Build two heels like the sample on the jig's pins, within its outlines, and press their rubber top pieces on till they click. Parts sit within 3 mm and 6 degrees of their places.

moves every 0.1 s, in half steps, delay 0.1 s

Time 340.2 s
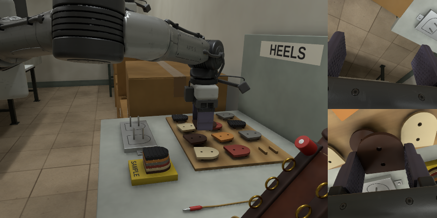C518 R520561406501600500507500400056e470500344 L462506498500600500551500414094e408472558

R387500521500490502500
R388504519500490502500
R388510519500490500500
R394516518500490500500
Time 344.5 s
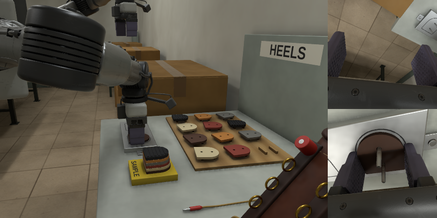C518 R478575414500600500521500402056e463508336 L462506498500600500551500414094e408472558

hold
hold
R500498500
R505476497
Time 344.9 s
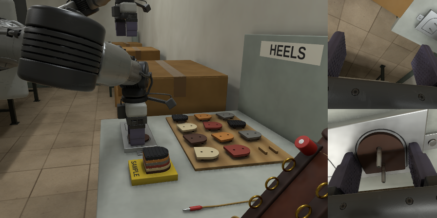C518 R478575414500600500521500402067e463508336 L462506498500600500551500414094e408472558

R512450492
R533440480500504500500
R556444469500508502500
R574460459500510502500
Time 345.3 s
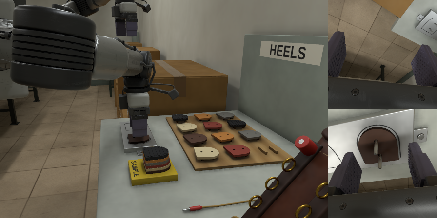C518 R481566412500600500520500402067e460507334 L462506498500600500551500414094e408472558

R581478454500510500500
R584496452500510500500
R584506452498510500500
R584514452498510498500
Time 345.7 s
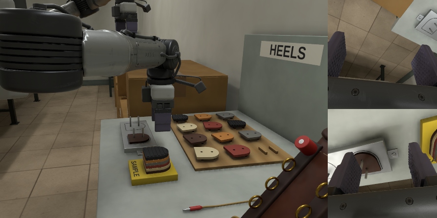C518 R498561402499600501513501401067e458507332 L462506498500600500551500414094e408472558

R583520454500510498500
R574522459500510498500
R560522468498510500500
R535516481
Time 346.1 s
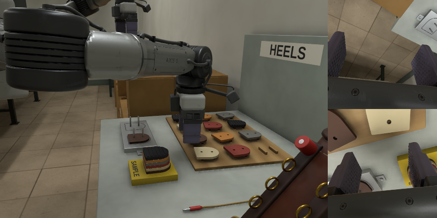C518 R515564393500600500505501400067e460507333 L462506498500600500551500414094e408472558

hold
R500502500500500498500
R500500500
R502502500
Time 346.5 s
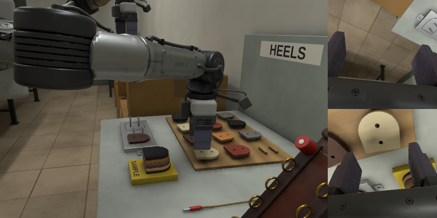C518 R519566390500600500502500400067e461507334 L462506498500600500551500414094e408472558

R508518502
R514536503500502500500
R514540503e513496515
R510530502
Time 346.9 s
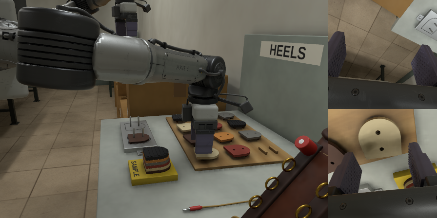C518 R521570390500600500502500400067e462508336 L462506498500600500551500414094e408472558

R504516499
hold
hold
hold
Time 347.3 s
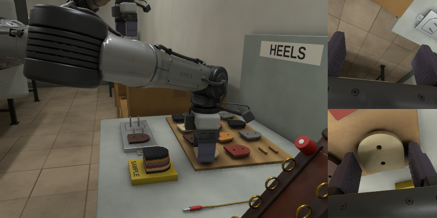C518 R522574390500600500502500400067e464507337 L462506498500600500551500414094e408472558

R502500500500500500460
R500500500500500500460
R500500500500500500460
R500500500500500500460
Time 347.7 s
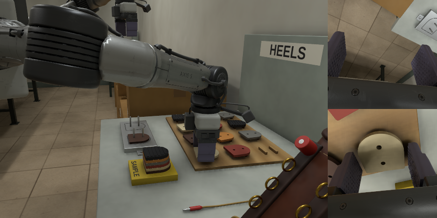C518 R522574390500600500502500400061e464507337 L462506498500600500551500414094e408472558

R500500500500500500460
R500500500500500500490
R498496502500500500490
R489478506500500500490
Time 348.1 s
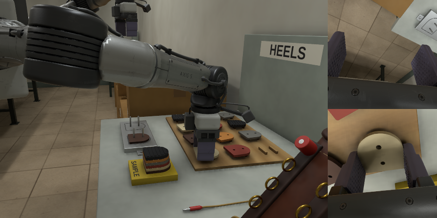C518 R522574390500600500502500400054e464507337 L462506498500600500551500414094e408472558

R477456513
R454450523500496500500
R434452533500492500500
R422464541500490500500
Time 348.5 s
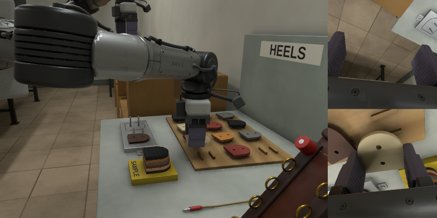C518 R515566394500600500504500400054e461507335 L462506498500600500551500414094e408472558

R417474544500490502500
R415486545500488502500
R415492545500488502500
R413502545500490502500
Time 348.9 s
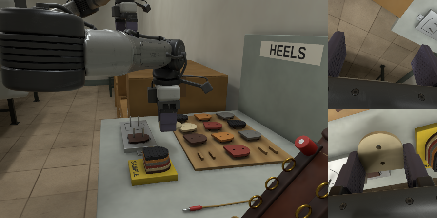C518 R497561403501600500512500401054e458507332 L462506498500600500551500414094e408472558

R413510545502490500500
R424520539502490500500
R440526532500490502500
R465518519500494502500
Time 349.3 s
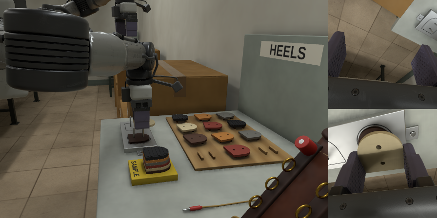C518 R480563412500600500519500402054e459507333 L462506498500600500551500414094e408472558

hold
hold
hold
R500502500
